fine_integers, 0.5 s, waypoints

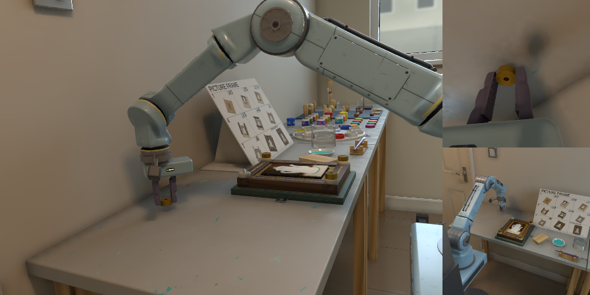R 692 45 30, 0 1 -100, 70 72 1, 25. Base. Camera 203 691 304, 44 -87 -20, -90 -43 -7
69180,4479,3013,-11825,-29072,-198,2495,0,0,0

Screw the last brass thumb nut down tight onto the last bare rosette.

66706,1951,9250,-7701,-30442,-209,0,4,-17,0
